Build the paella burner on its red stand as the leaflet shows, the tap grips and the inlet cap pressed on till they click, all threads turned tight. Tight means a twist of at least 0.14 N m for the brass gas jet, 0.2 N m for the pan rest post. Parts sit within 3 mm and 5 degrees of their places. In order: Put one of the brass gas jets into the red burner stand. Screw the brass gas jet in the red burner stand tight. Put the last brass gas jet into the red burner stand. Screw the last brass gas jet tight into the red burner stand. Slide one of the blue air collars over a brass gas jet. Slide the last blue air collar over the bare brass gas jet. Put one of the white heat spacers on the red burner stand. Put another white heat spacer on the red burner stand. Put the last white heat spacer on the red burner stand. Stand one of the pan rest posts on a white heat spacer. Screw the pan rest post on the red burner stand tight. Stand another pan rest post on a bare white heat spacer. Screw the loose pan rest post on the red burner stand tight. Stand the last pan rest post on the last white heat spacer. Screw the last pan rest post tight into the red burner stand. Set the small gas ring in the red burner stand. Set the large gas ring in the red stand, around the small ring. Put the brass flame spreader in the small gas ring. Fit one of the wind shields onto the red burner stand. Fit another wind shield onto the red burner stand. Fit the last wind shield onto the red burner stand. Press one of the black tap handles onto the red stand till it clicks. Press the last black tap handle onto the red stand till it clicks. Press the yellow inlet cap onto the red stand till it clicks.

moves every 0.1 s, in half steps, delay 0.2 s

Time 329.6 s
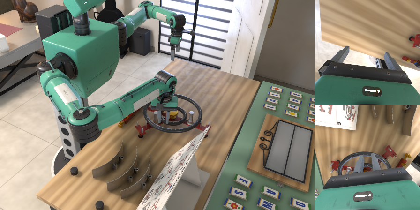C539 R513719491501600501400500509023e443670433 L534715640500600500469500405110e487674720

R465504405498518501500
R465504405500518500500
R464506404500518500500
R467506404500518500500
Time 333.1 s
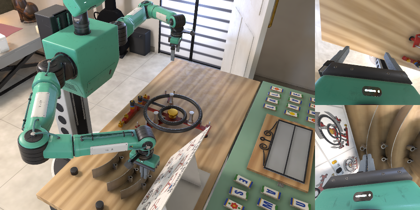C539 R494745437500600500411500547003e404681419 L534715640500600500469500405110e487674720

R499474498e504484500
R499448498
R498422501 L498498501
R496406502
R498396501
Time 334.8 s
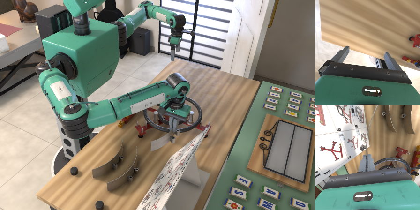C539 R525705468500600500411500546003e438663431 L534715640500600500469500405110e487674720

R568498572
R569498574e574492569
R569498574
R569500574
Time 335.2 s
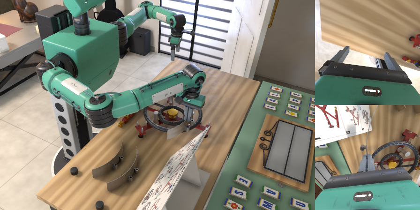C539 R541705485499600500411499546003e456662444 L534715640500600500469500405110e487675720

R568506572
R565516570
R560530565e554512587
R544550547
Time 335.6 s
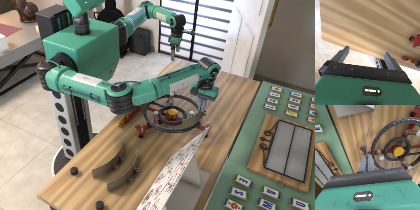C539 R557706501499600500411499546003e472662461 L534715640500600500469500405110e487674720

R522564524
R508560507
R500542500
R496520500
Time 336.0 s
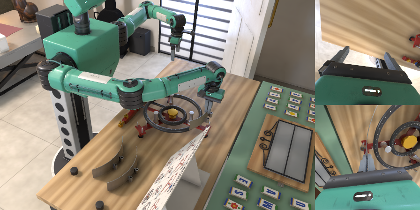C539 R566719510499600500411499546003e480667475 L534715640500600500469500405110e487674720

hold
hold
hold
hold
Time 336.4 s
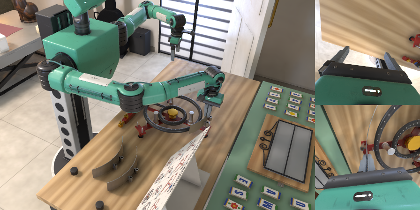C539 R566723510500600500411500546003e480670475 L534715640500600500469500405110e487674720

hold
R496496497
hold
R496496497
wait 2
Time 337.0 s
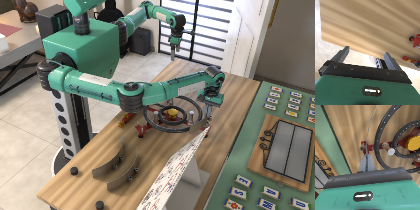C539 R566723510500600500411500546003e480670475 L534715640500600500469500405110e487674720

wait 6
R496498500499502498500
R496500502500502496500
R496502502500502496500
R496506502
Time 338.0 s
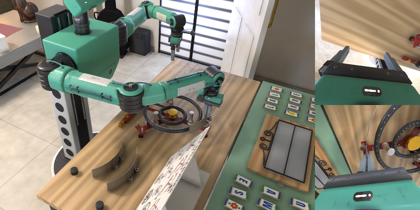C539 R566723510501600500412501547003e480670474 L534715640500600500469500405110e487674720

R497508499
R497508499
R497508499
R497508499
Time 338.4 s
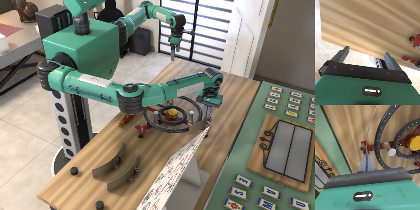C539 R566725510502600500412502548003e480672473 L534715640500600500469500405110e487674720

R497508499
R497508499
R497506499
R497506499
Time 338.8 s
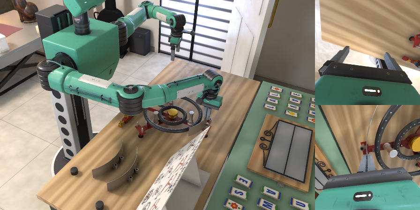C539 R566727510502600500412502548003e480673473 L534715640500600500469500405110e487674720

R497508499e503502505
R496508500e502502504
R496508500e502506504
R497508499e504504507
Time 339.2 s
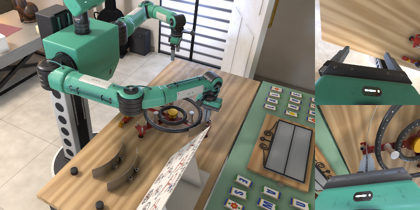C539 R566729510502600500412502548003e480674473 L534715640500600500469500405110e487674720

R497508499
R497506499
R497504499
hold
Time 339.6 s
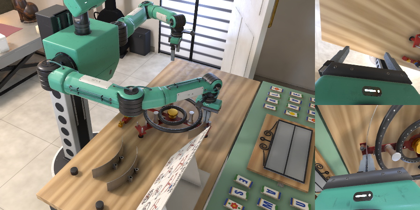C539 R566732510502600500412502548003e480674473 L534715640500600500469500405110e487674720

hold
hold
R497498499500500500510
hold
hold
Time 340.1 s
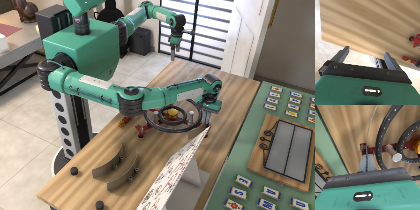C539 R566733510502600500412502548004e480675474 L534715640500600500469500405110e487674720

hold
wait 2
R495472498500494500500
R488448495500484500511
R464444476500460500500
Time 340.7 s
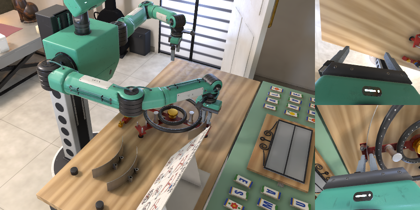C539 R566732510501600500412501547013e480675474 L534715640500600500469500405110e487674720

R439456454501434502500
R422472440501420502500e445486416
R417484438501418502500
R415492439500418504500
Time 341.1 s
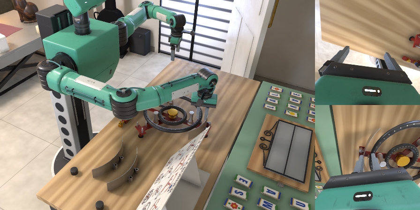C539 R555721502502600500400502504024e471669459 L534715640500600500469500405110e488675720

R415498439500418504500
R415500439501418502500e428502430
R414500437501418502500
R414500437499418503500
